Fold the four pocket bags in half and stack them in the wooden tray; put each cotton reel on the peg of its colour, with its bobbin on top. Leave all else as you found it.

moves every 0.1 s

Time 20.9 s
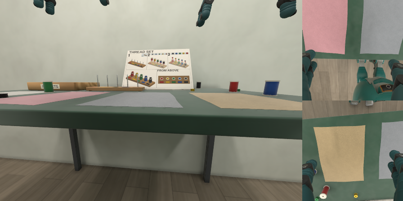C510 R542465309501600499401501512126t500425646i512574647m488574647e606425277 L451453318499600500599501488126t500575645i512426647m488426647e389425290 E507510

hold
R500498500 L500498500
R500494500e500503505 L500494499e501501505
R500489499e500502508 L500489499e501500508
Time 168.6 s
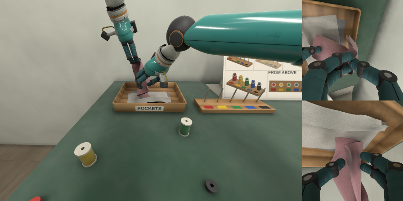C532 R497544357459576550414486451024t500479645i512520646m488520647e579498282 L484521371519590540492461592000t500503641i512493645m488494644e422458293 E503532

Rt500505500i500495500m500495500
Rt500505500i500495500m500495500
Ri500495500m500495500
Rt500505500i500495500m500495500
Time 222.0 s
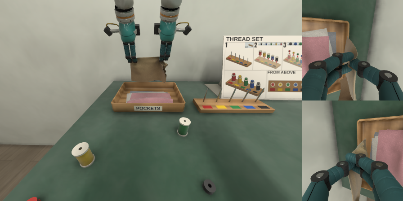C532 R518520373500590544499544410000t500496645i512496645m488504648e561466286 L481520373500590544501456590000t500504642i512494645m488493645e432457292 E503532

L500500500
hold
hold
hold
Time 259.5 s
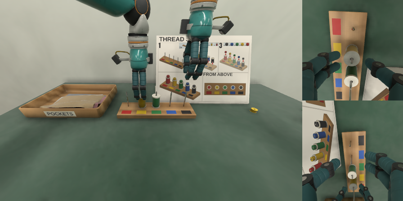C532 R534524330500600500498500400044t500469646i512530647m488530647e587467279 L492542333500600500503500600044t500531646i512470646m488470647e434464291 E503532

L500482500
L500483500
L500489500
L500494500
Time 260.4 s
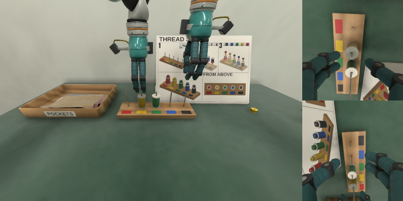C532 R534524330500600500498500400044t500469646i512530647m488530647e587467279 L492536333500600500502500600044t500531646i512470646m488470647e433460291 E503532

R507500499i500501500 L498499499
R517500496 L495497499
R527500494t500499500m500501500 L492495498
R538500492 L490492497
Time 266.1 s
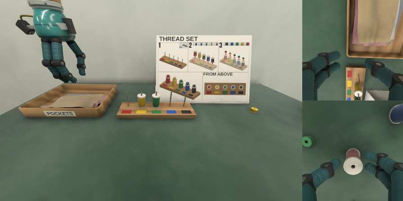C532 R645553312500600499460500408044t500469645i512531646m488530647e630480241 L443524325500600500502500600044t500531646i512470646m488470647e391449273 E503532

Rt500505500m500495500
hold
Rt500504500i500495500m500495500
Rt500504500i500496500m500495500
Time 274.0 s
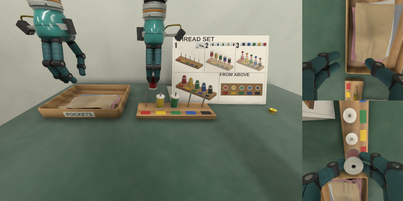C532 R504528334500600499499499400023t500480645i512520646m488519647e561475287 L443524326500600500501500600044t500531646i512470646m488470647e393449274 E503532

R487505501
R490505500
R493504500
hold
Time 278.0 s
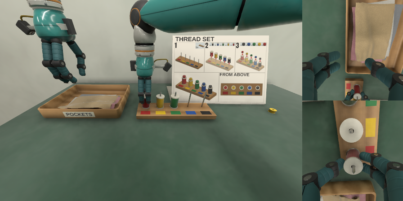C532 R496550334500600499499499400026t500478645i512520646m488521647e551486284 L441525326500600500501500600044t500531646i512470646m488470647e390450274 E503532

Rt500496500i500505500m500505500
Rt500492500i500509500m500509500
Rm500507500
hold
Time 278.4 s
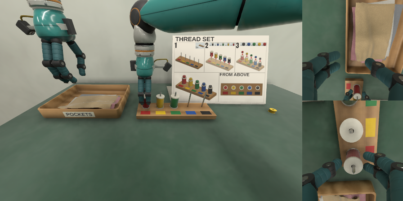C532 R496550334500600499499499400040t500471646i512528646m488528647e551486284 L441525326500600500501500600044t500531646i512470646m488470647e390450274 E503532

hold
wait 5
R500499500
R500497500
R500492500
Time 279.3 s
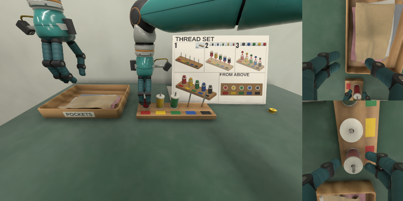C532 R496549334500600499499499400044t500469646i512530646m488530647e551486284 L441525326500600500501500600044t500531646i512470646m488470647e390450274 E503532

R500486500
R500481500
R501478500
R503477500
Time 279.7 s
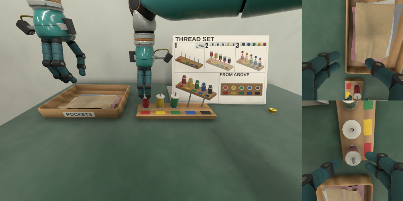C532 R496542334500600500499500400044t500469646i512530646m488530647e552482285 L441525326500600500501500600044t500531646i512470646m488470647e390450274 E503532

R505477499t500499500m500501500e508485503
R512479497500502500500
R519480497500504500500i500501500
R527484496500506501500m500501500
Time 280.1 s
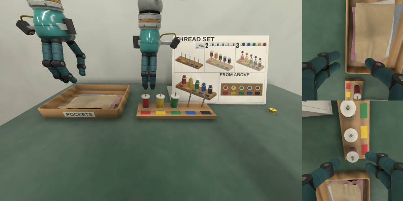C532 R503531333500600500496500400045t500468646i512530646m488531647e561476286 L443524326500600500501500600044t500531646i512470646m488470647e393449274 E503532

R533488495501508501500t500499500i500502500m500501500
R538492494503512502500
R542495493505514502500t500498500m500502500
R544498493505515503500
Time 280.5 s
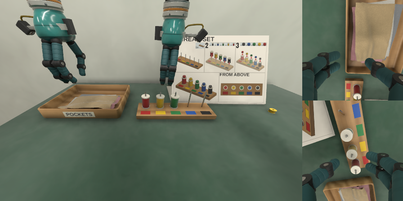C532 R516529331498600505480505402047t500467645i512532646m488531647e577478284 L441525326500600500501500600044t500531646i512470646m488470647e390450274 E503532

R545499493505516503500t500498500i500502500m500502500
R545499493505516503500
R545498494505515503500t500498500m500502500
R546499494504515503500
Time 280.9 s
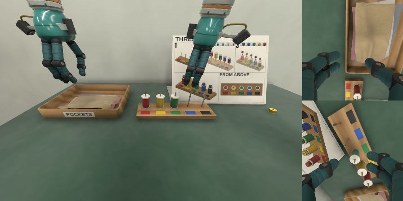C532 R536528328496599514457511410050t500466645i512533646m488533647e597480276 L441525326500600500501500600044t500531646i512470646m488470647e390450274 E503532

R546499493504515503500i500502500m500502500
R544500494505516502500t500499500e536496473
R543500495505516502500
R542501497505515504500
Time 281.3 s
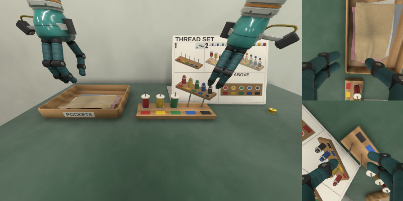C532 R555528326496597523437516424053t500464645i512535646m488535647e613479264 L441525326500600500501500600044t500531646i512470646m488470647e390450274 E503532

R540504499506514505500t500499500
R538505502506514505500
R537505503506514505500
R537505503507515505500
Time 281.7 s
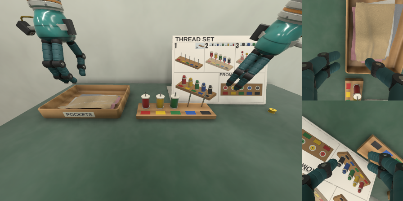C532 R572530326495594532422516440054t500464645i512535646m488535647e624479252 L441525326500600500501500600044t500531646i512470646m488470647e390450274 E503532

R537505502507515505500t500499500i500501500m500501500
R536505503506514505500
R535506503506513505500
R530505503506512504500
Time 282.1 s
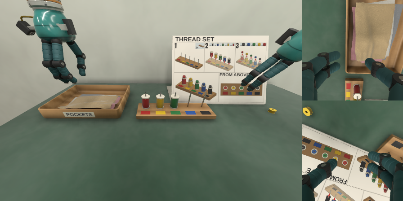C532 R587532328496591542410515460055t500463645i512535646m488535647e630478241 L441525326500600500501500600044t500531646i512470646m488470647e390450274 E503532

R524503502504510503500
R515501501503506502500
R508502500501503501500
R503501500
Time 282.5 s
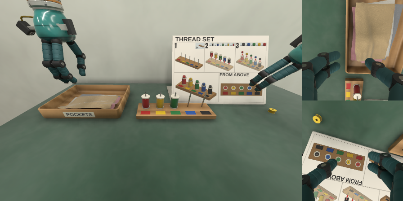C532 R594533328498588547406514470055t500463645i512536646m488535647e633477236 L441525326500600500501500600044t500531646i512470646m488470647e390450274 E503532

R501500500500500500500
R500500500
hold
hold
B500497500
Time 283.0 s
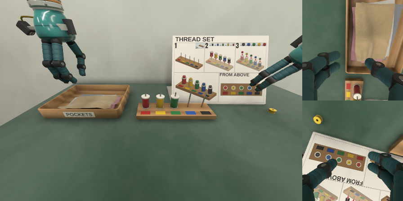C532 R595533328498588547406514470055t500463645i512536646m488535647e633477236 L441525326500600500501500600044t500531646i512470646m488470647e390450274 E503532

B500492500
B501487500
B501482500
B501477501
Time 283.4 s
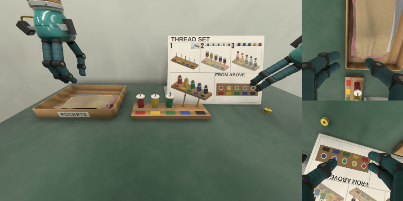C532 R597532327498588547406514470055t500463645i512536646m488535647e634477235 L443524326500600500502500600044t500531646i512470646m488470647e391450273 E503532

B502472501
B502469501
B502466500
B502464501
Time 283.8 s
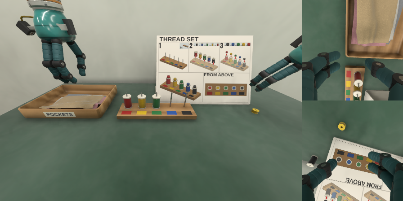C532 R599532325499588547405514471055t500463645i512536646m488535647e634476233 L445524325500600500502500600044t500531646i512470646m488470647e392449273 E503532

B502463501
B502463501
B502464500
B502466500
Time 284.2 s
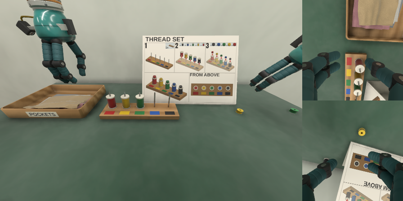C532 R600529328498588547406514470055t500463645i512536646m488535647e636473236 L446521327500600500501500600044t500531646i512470646m488470647e393446274 E503532

B502468501
B502471501
B501475501
B501479500
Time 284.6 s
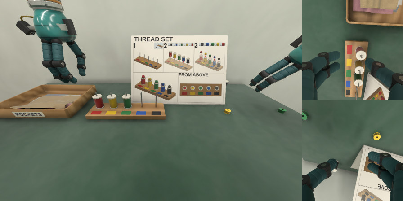C533 R599534326498588547405514470055t500463645i512536646m488535647e635478234 L444526325500600500502500600044t500531646i512470646m488470647e392451273 E503532

B501484500
B501490500
B500495500
hold
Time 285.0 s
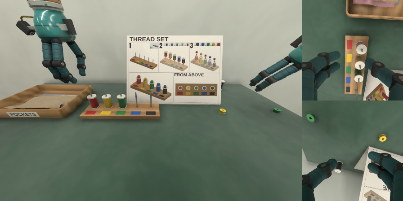C532 R596532328498588547405514470055t500463645i512536646m488535647e633476235 L442524327500600500502500600044t500531646i512470646m488470647e391449275 E503532

hold
hold
hold
R501501502
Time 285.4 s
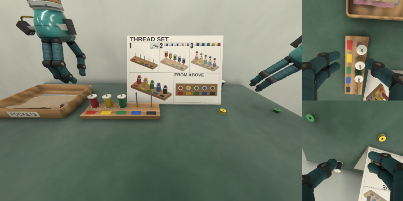C532 R596532328498588547405514471055t500463645i512536646m488535647e633476235 L442524327500600500502500600044t500531646i512470646m488470647e391449275 E503532

R502501505501502501500
R505503513504505503500
R508506521506507504500t500501500m500499500
R510508529508510506500m500499500
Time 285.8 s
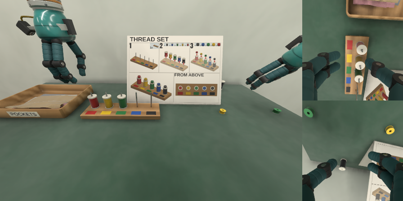C532 R599534335498585552403511479055t500463645i512536646m488535647e633479237 L442524327500600500502500600044t500531646i512470646m488470647e391449275 E503532

R511509533509511507500
R510509533508510506500i500499500
R508509531507508505500
R505509528505505503500
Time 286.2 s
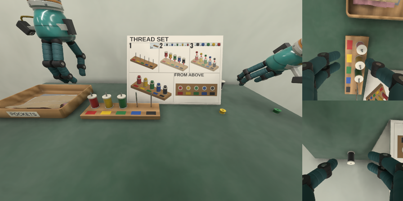C532 R603538349499579561400504493054t500464645i512535646m488535647e629486242 L442524327500600500502500600044t500531646i512470646m488470647e391449275 E503532

R502509526503503502500
R500508525503502501500
R500509524503502501500
R500509523
